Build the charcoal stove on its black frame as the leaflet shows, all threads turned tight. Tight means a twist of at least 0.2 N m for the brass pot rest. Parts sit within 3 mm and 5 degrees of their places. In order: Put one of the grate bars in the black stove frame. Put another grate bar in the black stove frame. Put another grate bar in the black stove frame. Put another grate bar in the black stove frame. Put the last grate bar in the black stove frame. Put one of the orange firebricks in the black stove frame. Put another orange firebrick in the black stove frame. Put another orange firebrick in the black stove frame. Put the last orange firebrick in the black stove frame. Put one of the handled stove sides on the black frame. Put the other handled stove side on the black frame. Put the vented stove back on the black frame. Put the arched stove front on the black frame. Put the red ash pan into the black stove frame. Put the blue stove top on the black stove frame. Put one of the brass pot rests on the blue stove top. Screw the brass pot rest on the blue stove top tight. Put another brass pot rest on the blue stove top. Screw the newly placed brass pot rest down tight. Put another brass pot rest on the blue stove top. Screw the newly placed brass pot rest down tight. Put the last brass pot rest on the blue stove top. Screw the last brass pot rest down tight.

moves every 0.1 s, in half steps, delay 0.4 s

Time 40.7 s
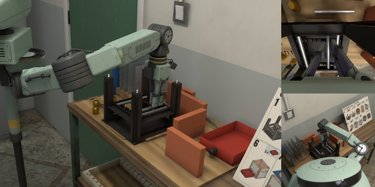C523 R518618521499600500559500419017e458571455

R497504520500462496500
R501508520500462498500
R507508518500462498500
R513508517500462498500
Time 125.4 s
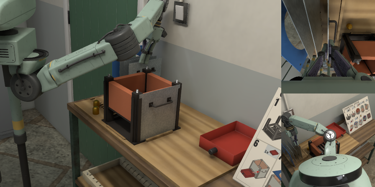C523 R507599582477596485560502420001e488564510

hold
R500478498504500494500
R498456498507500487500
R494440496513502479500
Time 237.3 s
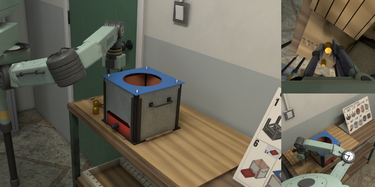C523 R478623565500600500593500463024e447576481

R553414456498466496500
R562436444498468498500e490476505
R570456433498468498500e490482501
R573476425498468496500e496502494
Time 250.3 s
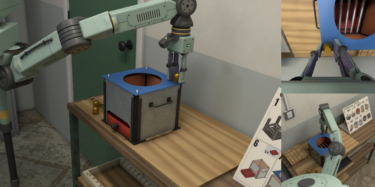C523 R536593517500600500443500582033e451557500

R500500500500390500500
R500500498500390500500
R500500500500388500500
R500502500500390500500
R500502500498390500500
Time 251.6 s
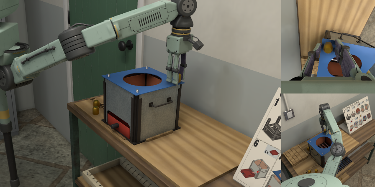C523 R536593516500600500441500419042e453563498

R500500500500390500500
R500500500500390500500
R500500500500392500500
R500500502500388500500
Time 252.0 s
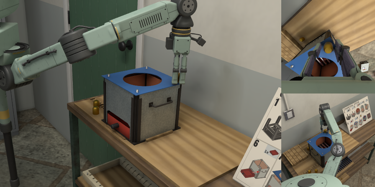C523 R536593516500600500517500401042e454565498

R500500502500388500500
R500500500500392500500
R500500500500390500500
R500500500500392500500
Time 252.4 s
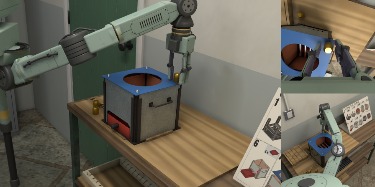C523 R536593516500600500582500443042e455566497

R500502500500390500500
R500502500500390500500
R500500500500390500460
R500498500500390500460
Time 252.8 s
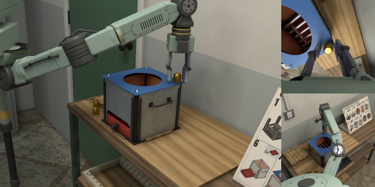C523 R536593517500600500598500520042e456567497

R500500500500398500460
R500500500500434500500
R500500500500476500500
hold
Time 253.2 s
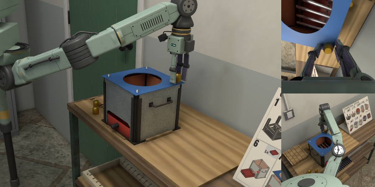C523 R536593517500600500553500585040e456569497

hold
R500500500500544500500
R500500500500590500500
R500500500500610500500
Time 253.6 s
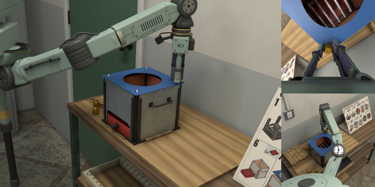C523 R536593516500600500508500600025e456569497

R500500500498610500500
R500500500498608500500
R500500500500610500500
R500500500500612500500
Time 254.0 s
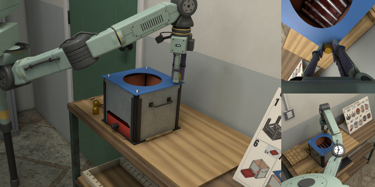C523 R536593516500600500537500593025e456569497

R500500500500610500500
R500500500500610500500
R500500500500612500500
R498500500500612500500
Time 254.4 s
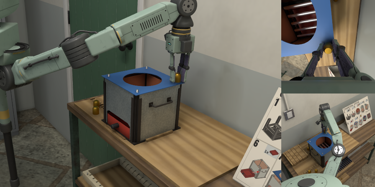C523 R536593517500600500593500538025e455568497

R498500500500610502500
R498500500500610502500
R498500500500610500500
R498500500500610500500
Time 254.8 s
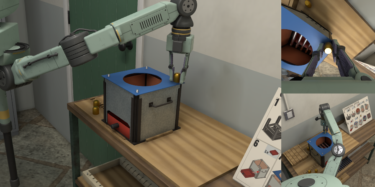C523 R536593517500600500591500459025e455566497

R498500500500610502500
R498500500502610502500
R498500500502610500500
R498500500500612500500
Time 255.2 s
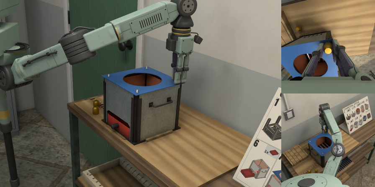C523 R537593516501600500535500406025e454565497

R498500502502610500500
R498500502502610500500
R498500502500610500500
R498500502500610500500
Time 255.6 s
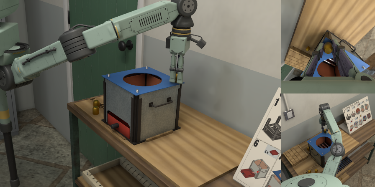C523 R537593516500600500457500410025e454563498

R498500502500610500500
R498500502500610500500
R498500502500610498500
R498500502500610498500
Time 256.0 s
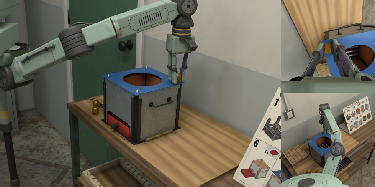C523 R536593516500600500405500468025e453561499

R500500502500604498510
R500500502500566498508
hold
R500500500500504500500
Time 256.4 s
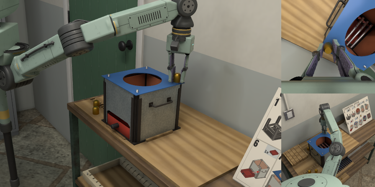C523 R536594516500600500411500545025e452559500

hold
hold
hold
R500500500500456500509
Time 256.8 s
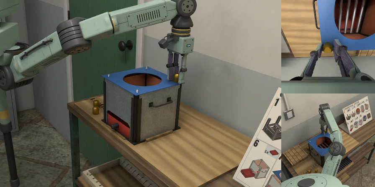C523 R536594517500600500444500583033e451558500

R500500500500410500500
R500500500500392500500
R500500500500392500500
R500500498500390500500
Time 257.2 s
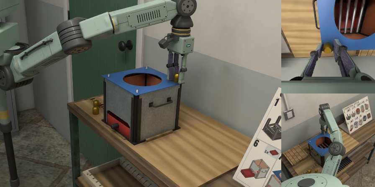C523 R536594517500600500441500581033e451558500

R500500500500392500500
R500500500500390500500
R500500500500390500500
R500500500500392500500
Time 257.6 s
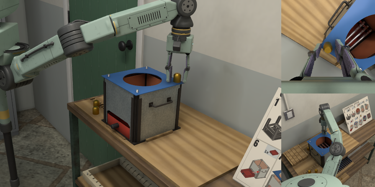C523 R536593517500600500401500517042e452560499

R500502500500390500500
R500500500500390500500
R500500500500388500500
R500500500500392500500
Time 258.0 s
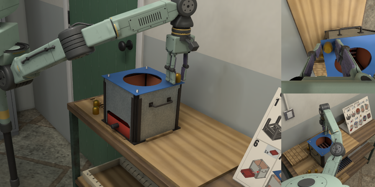C523 R536593516500600500419500441042e453562498

R500502500500390500500
R500500500500392500500
R500500500500388500500
R500500500500390500500
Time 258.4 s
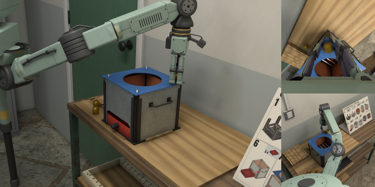C523 R536593516500600500486500401042e454564498

R500500502500392500500
R500500502500390500500
R500500500500392500500
R500500500500390500500
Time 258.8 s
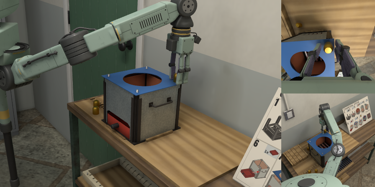C523 R536593516500600500561500421042e454566497

R500500500500390500500
R500500500500392500500
R500500500500390500500
R500500500500392500500
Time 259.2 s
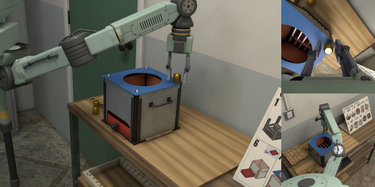C523 R536594517500600500599500489042e455567497

R500500500500388500460
R500500500500392500460
R500500500500398500460
R500500500500436500461
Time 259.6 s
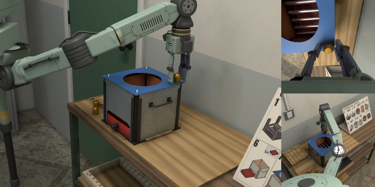C523 R536593517500600500578500563042e456568497

R500500500500474500500
hold
hold
hold
